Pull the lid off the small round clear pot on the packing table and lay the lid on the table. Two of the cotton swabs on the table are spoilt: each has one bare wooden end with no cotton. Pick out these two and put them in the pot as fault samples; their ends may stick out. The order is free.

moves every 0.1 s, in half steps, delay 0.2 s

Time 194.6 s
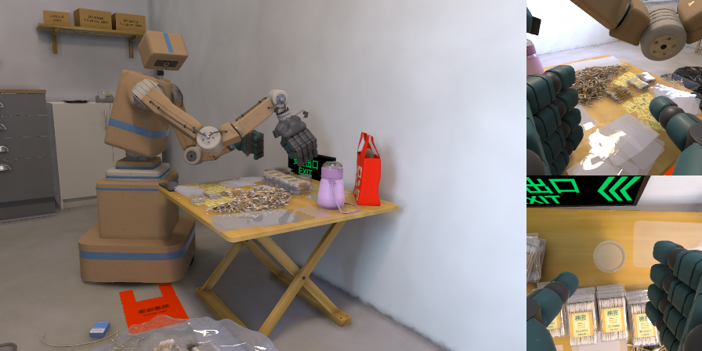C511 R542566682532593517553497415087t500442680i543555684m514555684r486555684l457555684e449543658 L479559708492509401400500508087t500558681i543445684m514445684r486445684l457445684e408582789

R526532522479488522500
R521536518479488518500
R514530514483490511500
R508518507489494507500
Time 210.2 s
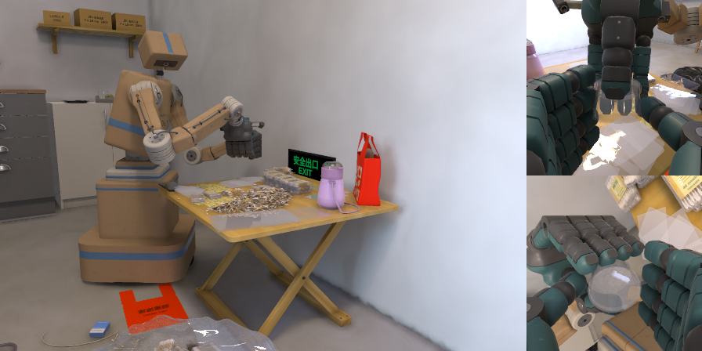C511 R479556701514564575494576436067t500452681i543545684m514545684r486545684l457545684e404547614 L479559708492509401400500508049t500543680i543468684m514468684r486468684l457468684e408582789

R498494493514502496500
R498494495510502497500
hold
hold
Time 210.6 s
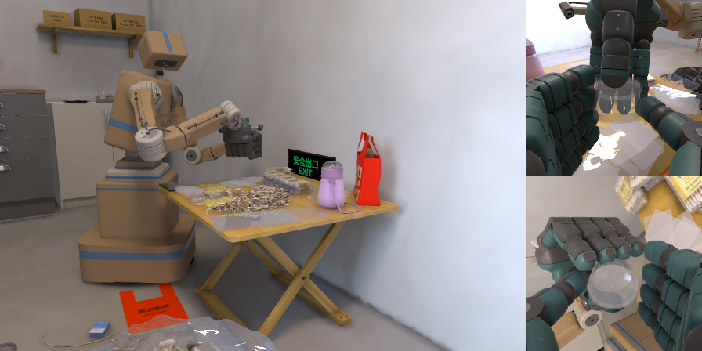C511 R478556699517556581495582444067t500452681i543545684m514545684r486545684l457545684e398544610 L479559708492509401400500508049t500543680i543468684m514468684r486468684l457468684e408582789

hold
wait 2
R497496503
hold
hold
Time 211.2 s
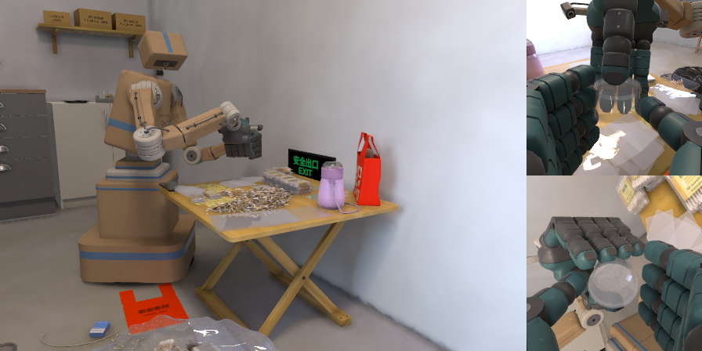C511 R478555699517555581495583445067t500452681i543545684m514545684r486545684l457545684e396543609 L479559708492509401400500508049t500543680i543468684m514468684r486468684l457468684e408582789

hold
R498492499491500501500t500505500i500495500m500495500r500495500l500495500
R498490499484500503500
R497492501487500502500t500505500i500495500m500495500r500495500l500495500
R497496501t500505500i500495500m500495500r500495500l500495500
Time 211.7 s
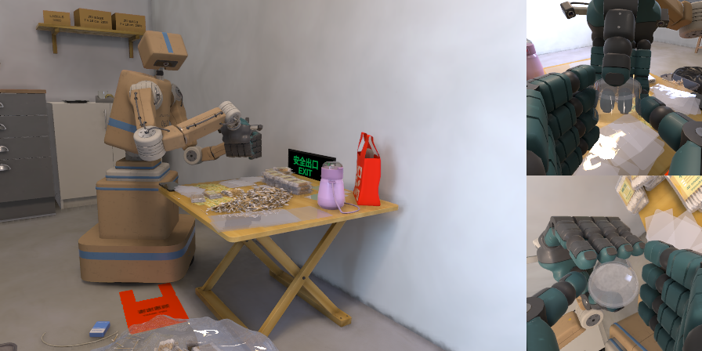C511 R478555699517557580494582443066t500452681i543544684m514544684r486544684l457544684e397543609 L479559708492509401400500508049t500543680i543468684m514468684r486468684l457468684e408582789

Rt500505500i500495500m500495500r500495500l500495500
Rt500500499i500494500m500494500r500500499l500494500
Ri500494500m500500499r500501500l500494500
Rm500501500
Ri500494500l500494500
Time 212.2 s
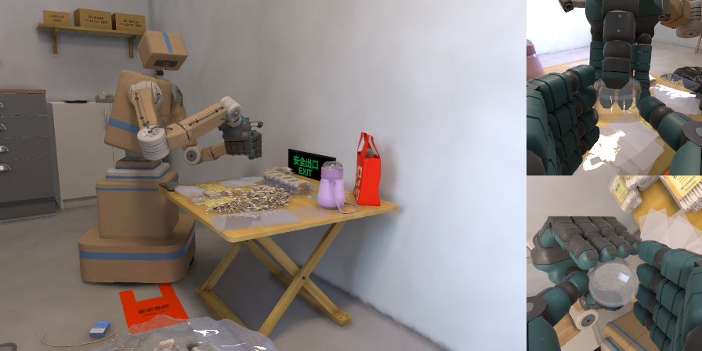C511 R478555699516562577494578438057t500455680i543538684m514538684r486538684l457538684e400543610 L479559708492509401400500509049t500543680i543468684m514468684r486468684l457468684e408582789

Rt500500501
hold
R497492497
R496488492i500494499l500494499
R497488490t500504499i500497499m500497499r500497499l500497499
R498488489t500512498i500494499m500494499r500494499l500494499
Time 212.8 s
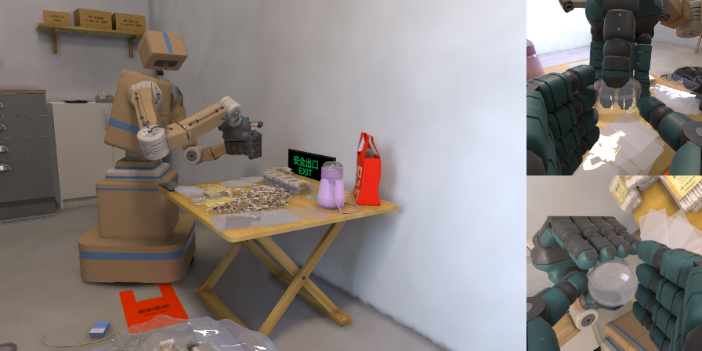C511 R478555698516562577494578438058t500454681i543537684m514537684r486537684l457537684e400542609 L479559708492509401400500509049t500543680i543468684m514468684r486468684l457468684e409582789

R496488488t500520495i500492498m500492498r500492498l500492498
R496486486t500521495i500491498m500491498r500491498l500491498
R496482482t500521495i500490498m500490498r500490498l500490498
R495480477
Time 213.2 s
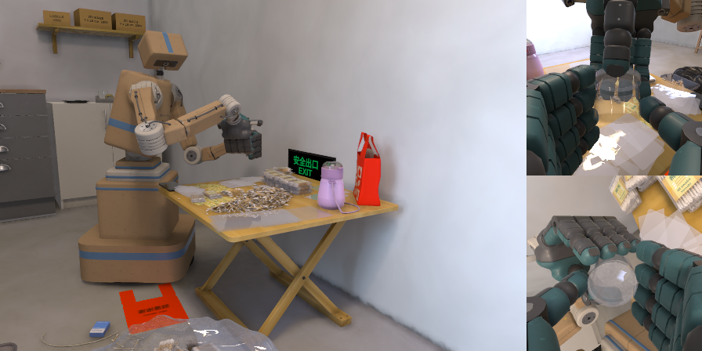C511 R478552696516562577494578438054t500456680i543536684m514536684r486536684l457536684e398536606 L479559708492509401400500508049t500543680i543468684m514468684r486468684l457468684e408582789

R493480476
R494482481
R495488490
hold
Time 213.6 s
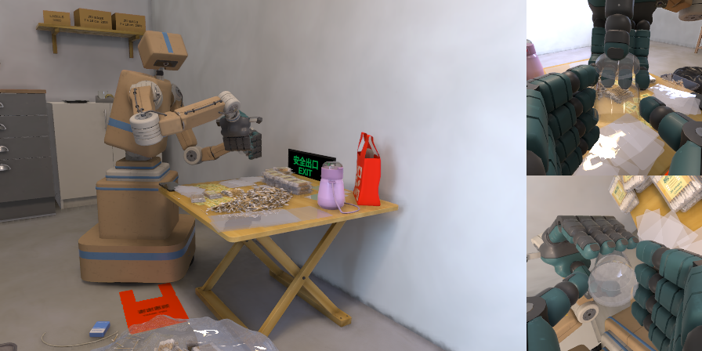C511 R477549691517562577494578438053t500456680i543536684m514536684r486536684l457535684e395528602 L479559708492509401400500508049t500543680i543468684m514468684r486468684l457468684e408582789

hold
R511490493
R529482483
R556478473496498494500
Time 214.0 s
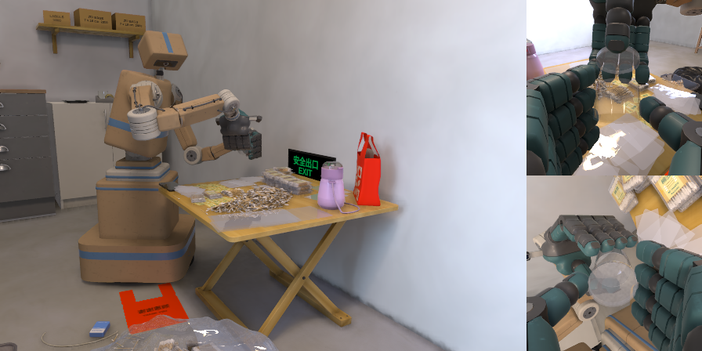C511 R477548690517562577494578438053t500456680i543536684m514536684r486536684l457535684e395525601 L479559708492509401400500508049t500543680i543468684m514468684r486468684l457468684e408582789

R576478471491496488500
R583488482483492477500
R584500496476490466500
R580508507471488462500
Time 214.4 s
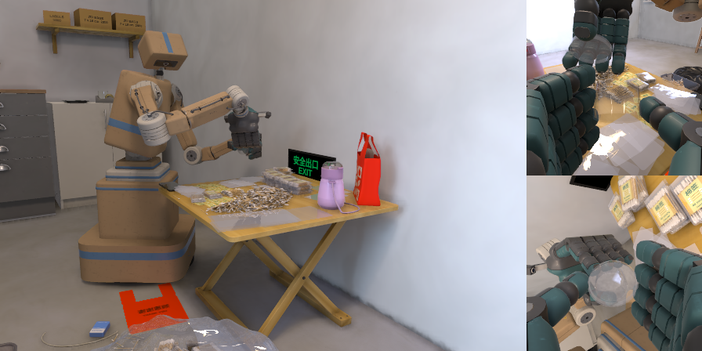C511 R489545684518563575498577436053t500456680i543536684m514536684r486536684l457535684e404530606 L479559708492509401400500508049t500543680i543468684m514468684r486468684l457468684e408582789

R577514510468488463500
R578520514464484468500
R579524517463482472500
R579528521462480476500
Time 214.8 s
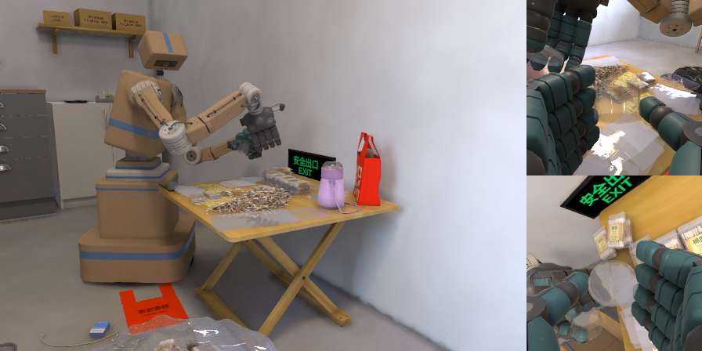C511 R507547684528572564523560423053t500456680i543535684m514536684r486536684l457535684e420540619 L479559708492509401400500508049t500543680i543468684m514468684r486468684l457468684e408582789

R577532523460478482500
R571534527458476487500
R564536529459474490500
R559538531460472494500
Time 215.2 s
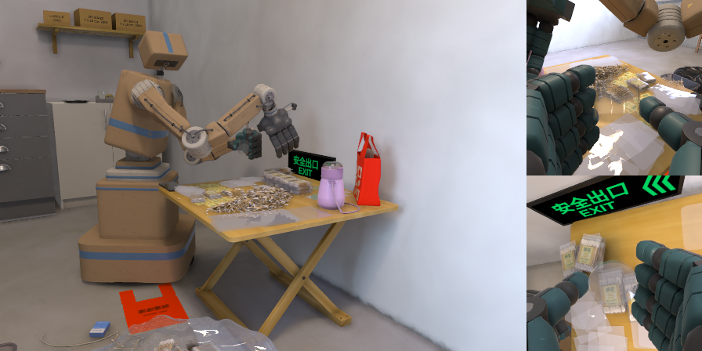C511 R525555688532582547544531416053t500456680i543535684m514536684r486536684l457535684e437545639 L479559708492509401400500508049t500543680i543468684m514468684r486468684l457468684e408582789

R555544530460470499500
R550554532461470503500
R546566531461472508500
R533572526468478512500
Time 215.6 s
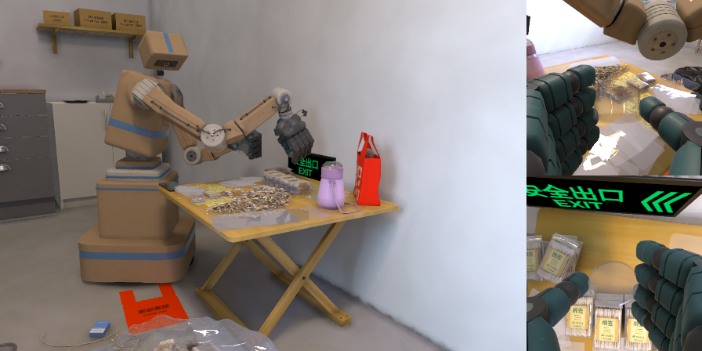C511 R540566694524593526566504425053t500456680i543535684m514535684r486536684l457535684e452541667 L479559708492509401400500508049t500543680i543468684m514468684r486468684l457468684e408582789

R521572520476482513500
R509560512484488509500
R502542507490494505500
R499530504
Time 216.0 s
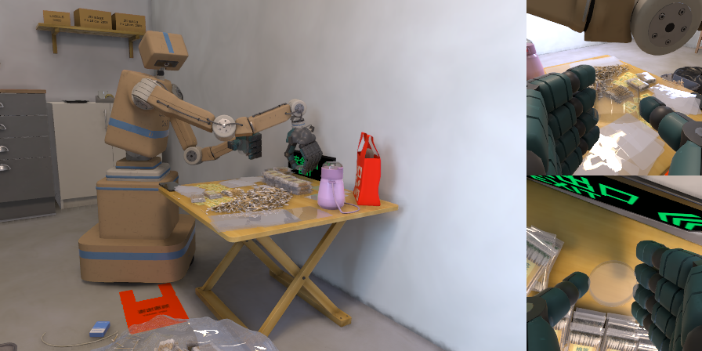C511 R547581699512599511577498436053t500456680i543535684m514535684r486536684l457535684e458533680 L479559708492509401400500508049t500543680i543468684m514468684r486468684l457468684e408582789

R497522501498500499500
R496514501
R496502501
R494496500499500497500
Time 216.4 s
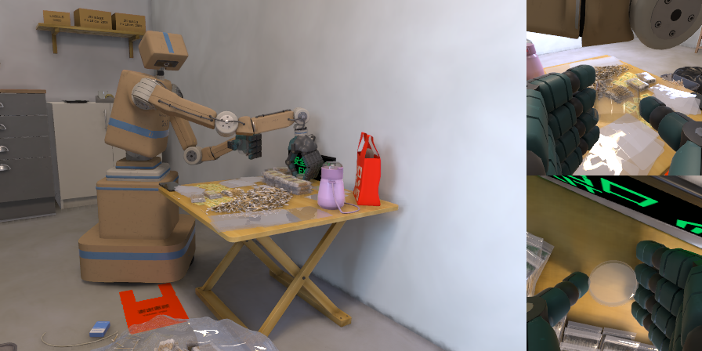C511 R547589700508599507579498439053t500456680i543535684m514535684r486536684l457535684e459531684 L479559708492509401400500508049t500543680i543468684m514468684r486468684l457468684e408582789

hold
hold
Rt500518496i500492498m500491498r500491498l500492498
Rt500508499i500496499m500496499r500496499l500496499
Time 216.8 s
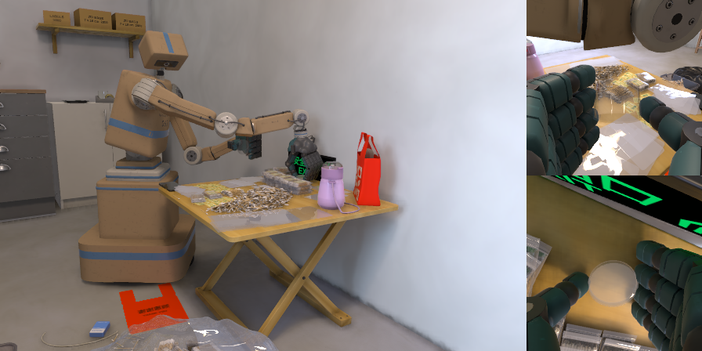C511 R547590700509599506579497439053t500456680i543536684m514536684r486536684l457535684e459532684 L479559708492509401400500508049t500543680i543468684m514468684r486468684l457468684e408582789

Rt500499500i500501500m500501500r500501500l500501500
Rt500499500
Rt500499500i500502500m500502500r500502500l500502500
Rt500499500i500502500m500502500r500502500l500502500
Rt500497500i500504500m500504500r500504500l500504500
Rt500494500i500508500m500510500r500510500l500508500
Rm500508500
Rt500498500m500505500r500505500
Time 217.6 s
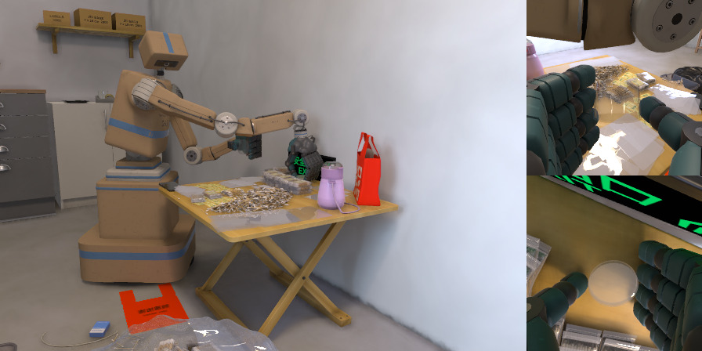C511 R547590700509599506579497439059t500453680i543539684m514539684r486539684l457539684e459532684 L479559708492509401400500508049t500543680i543468684m514468684r486468684l457468684e408582789

Rt500501500
hold
hold
hold
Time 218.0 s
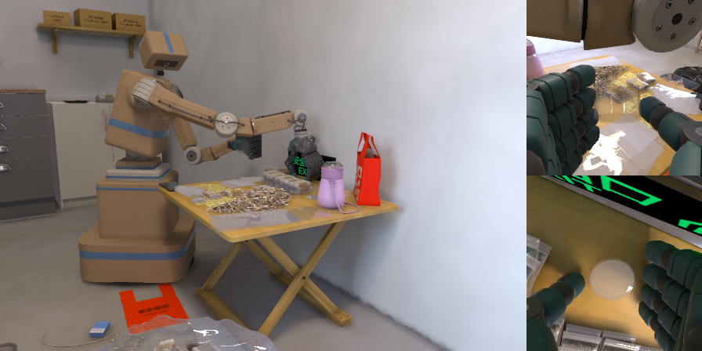C511 R547590700509599506579497439070t500450680i543546684m514546684r486546684l457546684e459532684 L479559708492509401400500508049t500543680i543468684m514468684r486468684l457468684e408582789

R494480500503502497500
R491460497506506494500
R483434488512512489500
R474414483520516486500
R464406477526520486500
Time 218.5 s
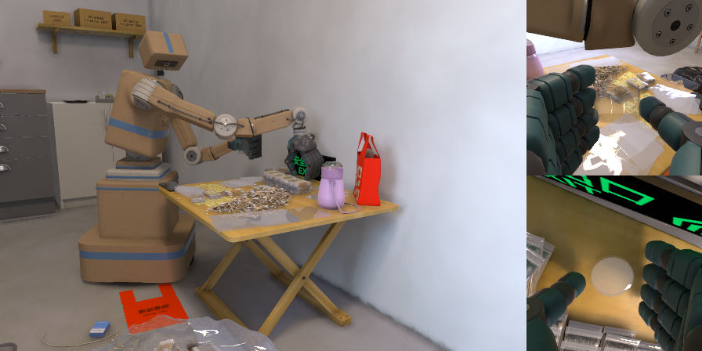C511 R546584699513599509577496436069t500451680i543546684m514546684r486546684l457546684e456537679 L479559708492509401400500509049t500543680i543468684m514468684r486468684l457468684e408582789

R454412473533526490500
R447426471538528494500
R442440471539528499500
R438450472539528505500
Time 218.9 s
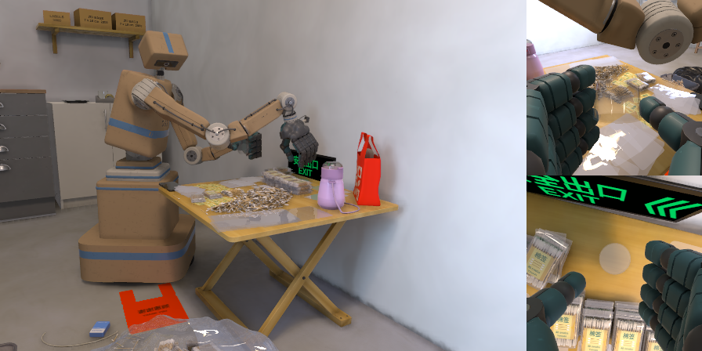C511 R540567695525594523566501425069t500451680i543546684m514546684r486546684l457546684e451543666 L479559708491509401400500509049t500543680i543468684m514468684r486468684l457468684e408582789

R435454473540528508500
R428458475542526513500
R423460477543522517500
R423462479540520520500
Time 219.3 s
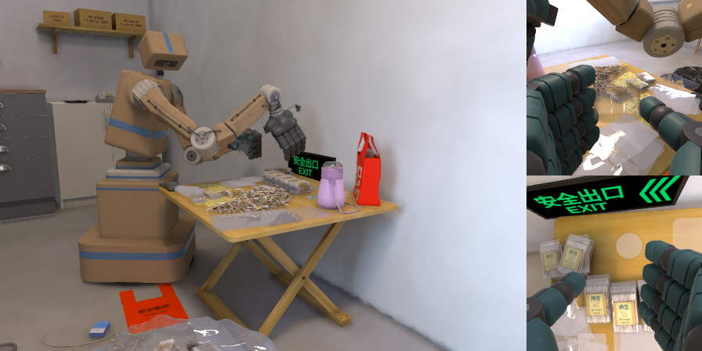C511 R527556689532585542548524415069t500451680i543546684m514546684r486546684l457546684e439546644 L479559708491509401400500509049t500543680i543468684m514468684r486468684l457468684e408582789

R421466483538520526500
R422472487536518532500
R424476488533514533500
R422480492532512535500
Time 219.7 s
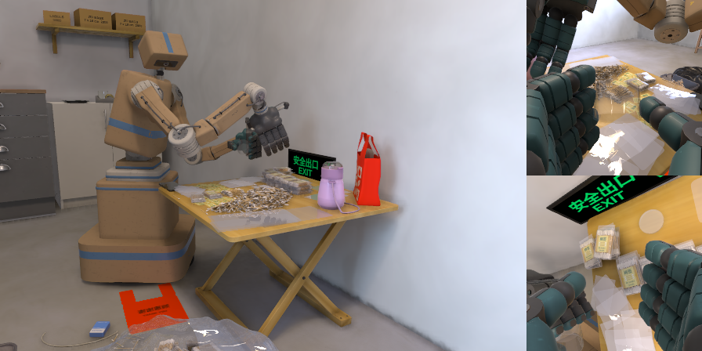C511 R510548685530574560527554420069t500451680i543546684m514546684r486546684l457546684e423541622 L479559708491509401400500509049t500543680i543468684m514468684r486468684l457468684e408582789

R422486498528512535500
R431496510520508526500
R438506519515504518500
R446514526509502510500
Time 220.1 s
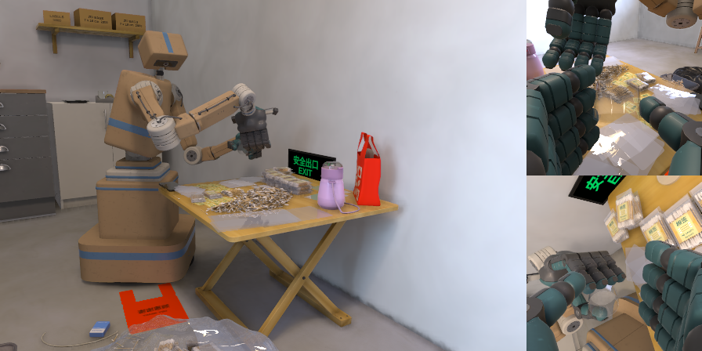C511 R493545684519565574502575433069t500451680i543546684m514546684r486546684l457546684e408533608 L479559708491509401400500509049t500543680i543468684m514468684r486468684l457468684e408582789

R453518530504500506500
R462516529
R471512524
R483506513
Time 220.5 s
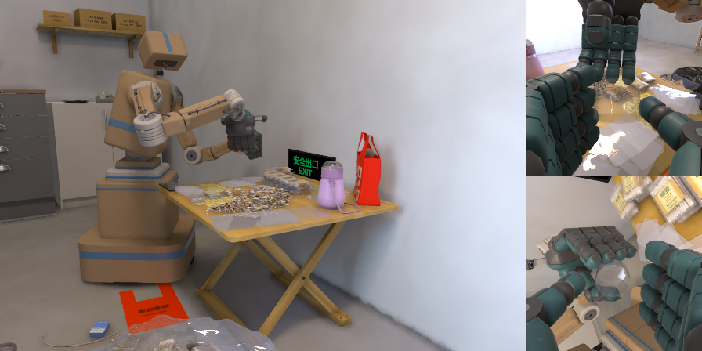C511 R481548689516561578494579439069t500451680i543546684m514546684r486546684l457546684e398530604 L479559708491509401400500509049t500543680i543468684m514468684r486468684l457468684e408582789

hold
R496496501500500500500
hold
R498496499
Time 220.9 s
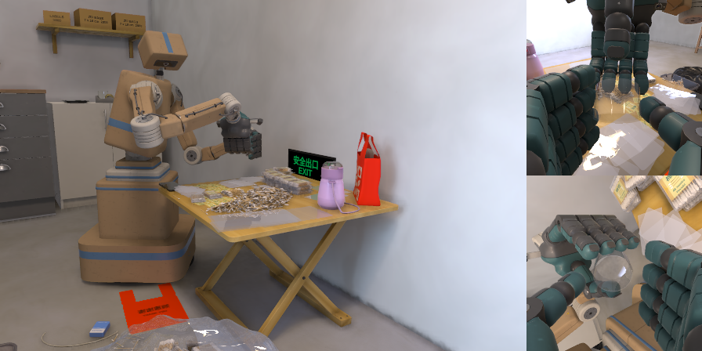C511 R477550692515561578494579439069t500451680i543546684m514546684r486546684l457546684e396532604 L479559708492509401400500509049t500543680i543468684m514468684r486468684l457468684e408582789

hold
R499502508
R501506515
R501510522
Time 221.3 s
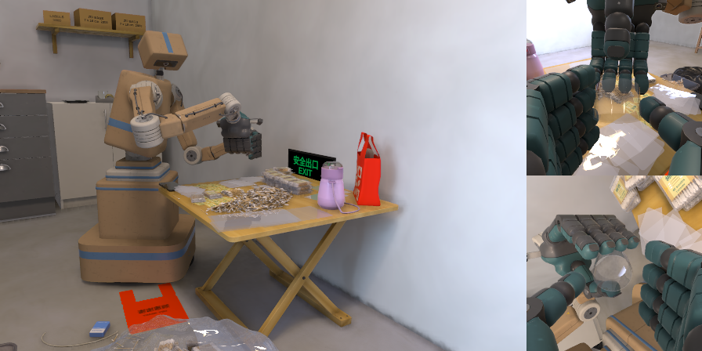C511 R477550692515561578494579439069t500451680i543546684m514546684r486546684l457546684e396531604 L479559708492509401400500508049t500543680i543468684m514468684r486468684l457468684e408582789

R502512524501502498500
R503512522
R502510520
R500504513
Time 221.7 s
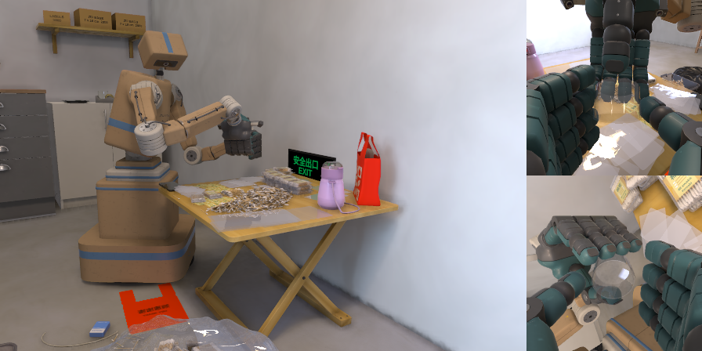C511 R478553697516560578494580440069t500451680i543546684m514546684r486546684l457546684e398539608 L479559708492509401400500508049t500543680i543468684m514468684r486468684l457468684e408582789

hold
hold
hold
hold
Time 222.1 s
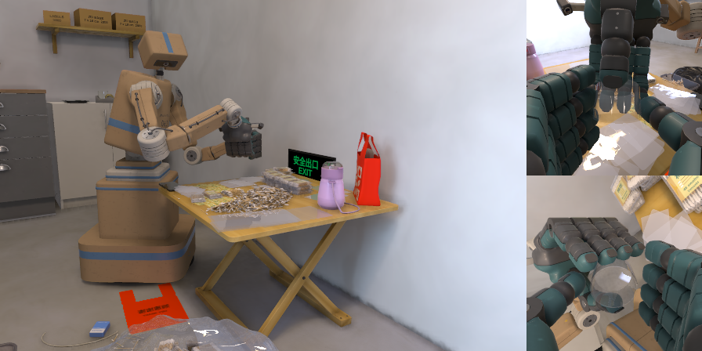C511 R479555699516560578494580440069t500451680i543546684m514546684r486546684l457546684e400544611 L479559708492509401400500508049t500543680i543468684m514468684r486468684l457468684e408582789

R498498499
hold
R498498499
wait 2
Rt500502500i500498500m500498500r500498500l500498500
Rt500505500i500495500m500495500r500495500l500495500
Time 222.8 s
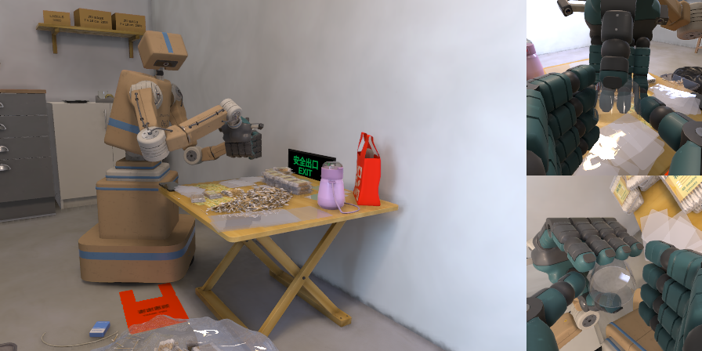C511 R479556699516560578494580440069t500451680i543546684m514546684r486546684l457546684e399544610 L479559708492509401400500508049t500543680i543468684m514468684r486468684l457468684e408582789

Ri500495500m500495500r500495500l500495500
Rt500505500i500495500m500495500r500495500l500495500
Rt500505500i500495500m500495500r500495500l500495500
Rt500505500i500495500m500495500r500495500l500495500
Rt500500501i500495500m500495500r500495500l500495500
Rt500499500i500495500m500495500r500495500l500495500
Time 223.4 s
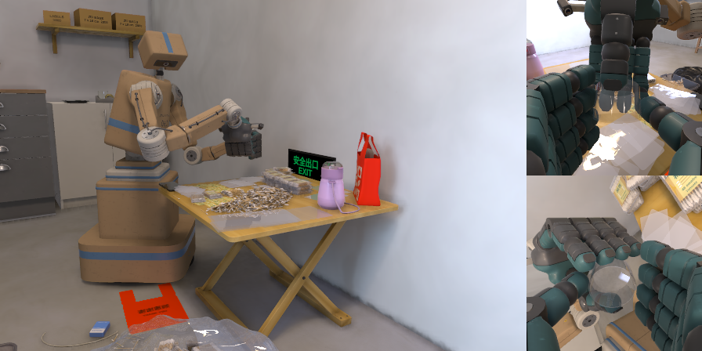C511 R479556699516560578494580440058t500455680i543540684m514540684r486540684l457540684e399544610 L479559708492509401400500508049t500543680i543468684m514468684r486468684l457468684e408582789

Ri500494500m500494500r500494500l500494500
Ri500494500m500494500r500499500l500494500
Ri500494500m500494500r500501500l500494500
Ri500494500m500494500l500494500
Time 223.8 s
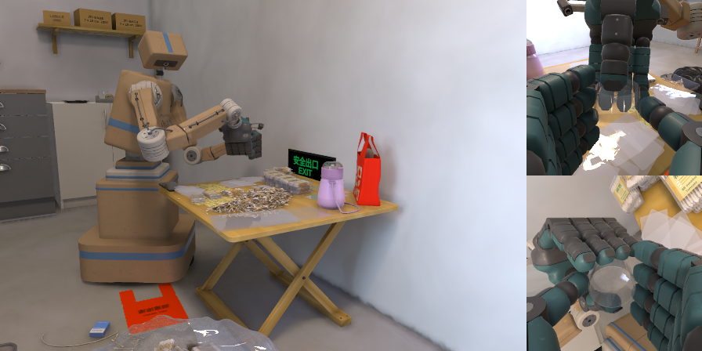C511 R479556699516560578494580440052t500455681i543533684m514533684r486533684l457533684e399544610 L479559708492509401400500508049t500543680i543468684m514468684r486468684l457468684e408582789

Ri500494500m500494500l500494500
Ri500493499m500493499l500493499
Rt500501500
Ri500493499m500493499l500493499
hold
Rt500501499
hold
Rt500500499
Ri500498499m500498499r500500499l500498499
Rt500507500i500496499m500496499r500496499l500496499
Rt500516498i500493498m500493498r500493498l500493498
Rt500522496i500490497m500490497r500490497l500490497
Rt500520496
Rm500489497r500489497l500490497
hold
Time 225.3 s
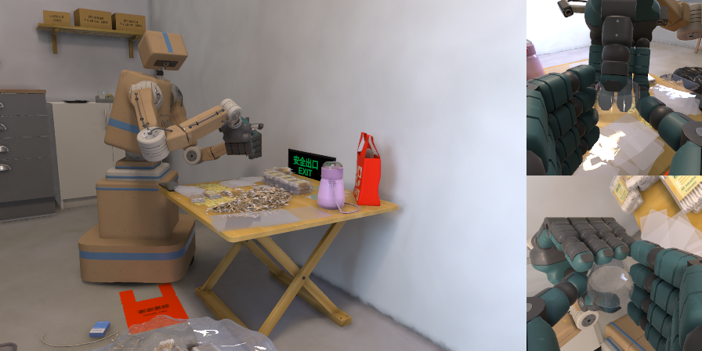C511 R479556699516561578494579440048t500455680i543530684m514529684r486530684l457529684e399544610 L479559708491509401400500509049t500543680i543468684m514468684r486468684l457468684e409582790

hold
hold
hold
L497496501
hold
hold
hold
L497496501
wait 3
Lt500485497i500507498m500507498r500507498l500507498
Lt500495499i500502499m500502499r500502499l500502499
Lt500501500i500499500m500499500r500499500l500499500
Lt500501500i500499500m500499500r500499500l500499500
Lt500502500i500499500m500498500r500498500l500499500
Lt500502500i500498500m500498500r500498500l500498500
Lt500506500i500493500m500493500r500493500l500493500
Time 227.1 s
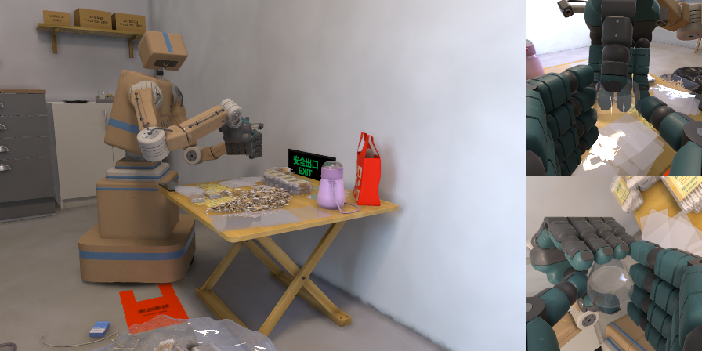C511 R479556699516560578494580440048t500455680i543529684m514529684r486530684l457529684e399544610 L479559708492509401400500509053t500545680i543466684m514466684r486466684l457466684e409582790

Lt500512501i500485500m500487500r500485500l500486500
Lt500510500i500487499m500486499
Lt500505500m500491499r500492499
Lt500500501m500497499
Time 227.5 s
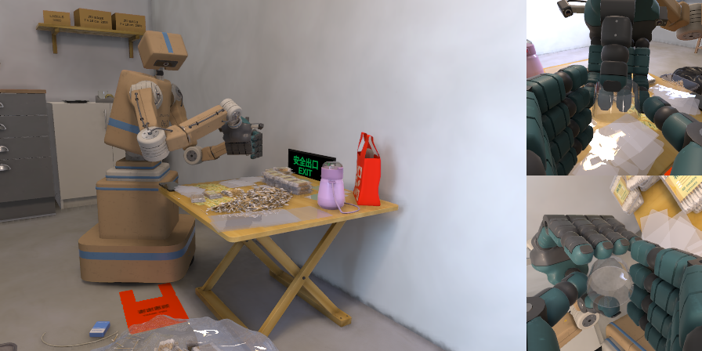C511 R479556699516560578494580440048t500455680i543529684m514529684r486529684l457529684e400544610 L479559708492509401400500508069t500552680i543456684m514456684r486456684l457456684e409582790

Lt500497500i500499500m500499500
hold
Lt500498500
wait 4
R500486487 L499498502
R502474471 L499500504
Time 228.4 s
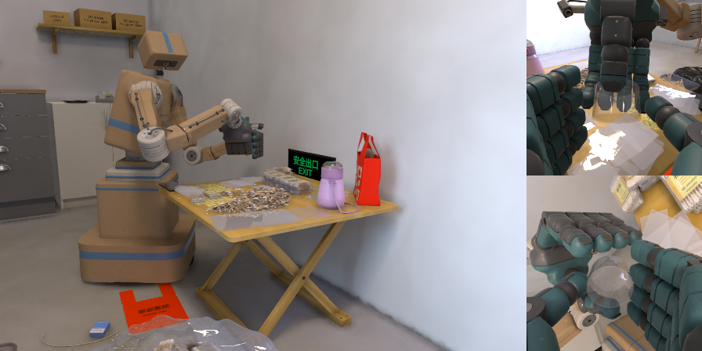C511 R479556699516560578494580440048t500455680i543529684m514529684r486529684l457529684e399544610 L479559708492509401400500508075t500552680i543451684m514451684r486451684l457451684e409582790

R508462452497498497500 L499498510
R518454436494498492500 L498496516
R543462439488496481500 L501496522
R564478450478494471500 L499496527
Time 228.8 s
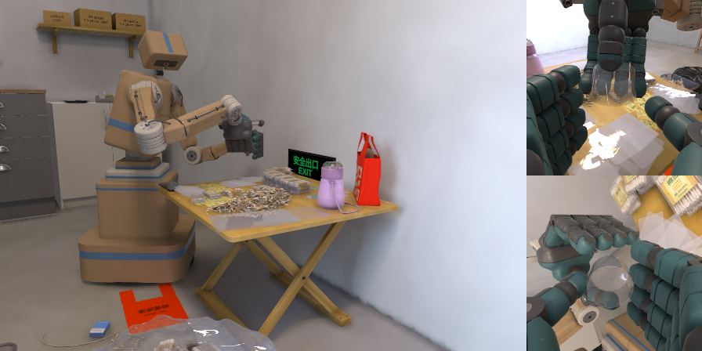C511 R480551693516561578495579439048t500455680i543529684m514529684r486529684l457529684e398535605 L479559709492509401400500508075t500552680i543451684m514451684r486451684l457451684e409582790

R577494468474494465500 L500494532
R581502482473494461500 L496492535500498500500
R585510487468492463500 L491492539
R591514489465488467500 L487492542502498501500
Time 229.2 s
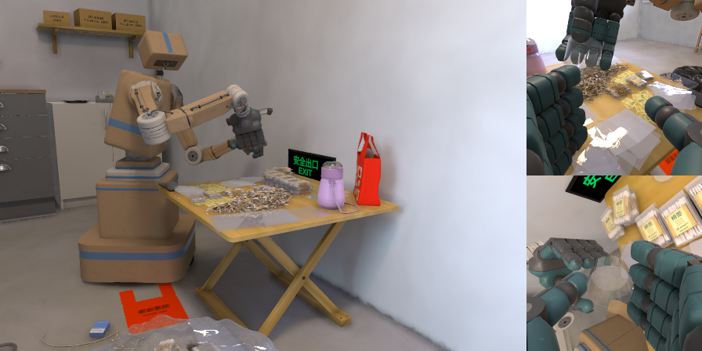C511 R493547681525567569512569429048t500455680i543529684m514529684r486529684l457529684e404529605 L480559714492509401400500508075t500552680i543451684m514451684r486451684l457451684e409582796

R596516493463486472500 L486490540504496499500
R599520496460486480500 L482492538504496499500
R595520501458484485500 L479492537504494499500
R590522508456480491500 L475492536504494499500
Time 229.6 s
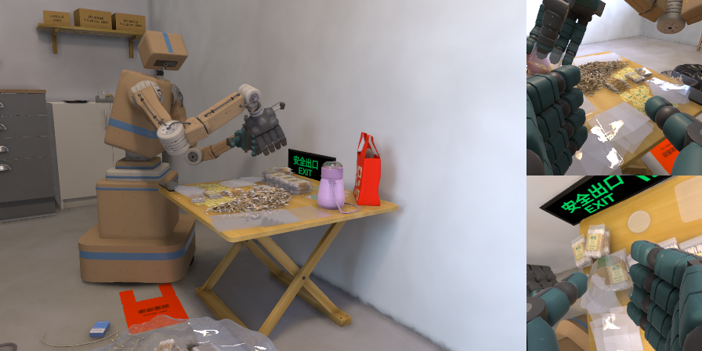C511 R513550677537575555534544417048t500455680i543529684m514529684r486529684l457529684e419540618 L478558723494511401400500506075t500552680i543451684m514451684r486451684l457451684e407584804

R583524512456476497500 L473490535504494499500
R575526516459474503500 L474492538506494500500
R567528519459474507500 L475492536506496500500
R562534522461476510500 L475492534504496499500
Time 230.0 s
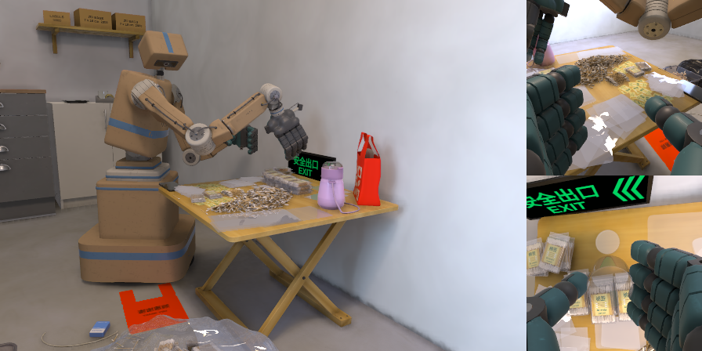C511 R535557677533588534552513416048t500455680i543529684m514529684r486529684l457529684e445540647 L472556732501516401400500499075t500552680i543451684m514451684r486451684l457451684e400586814

R548554525466480513500 L476492532504494501500
R532574524469484517500 L477492530504494501500
R518576521473490516500 L480492527504496499500
R509566518481496512500 L483494524503498499500
